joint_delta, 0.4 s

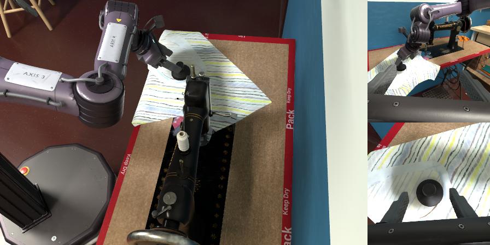R joints 70 44 -83 103 -67 -51 -30, 574 -189 68, 60 -14 -79, -23 -97 1, 70. L joints -17 36 22 141 -69 18 -134, 345 90 249, 26 -94 -20, -97 -25 -7, 110. Torso joints 685. Camera 224 -899 851, 26 52 -82, 83 -56 -9

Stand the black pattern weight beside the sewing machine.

R484494474448598507421480 L499500501500500500500500
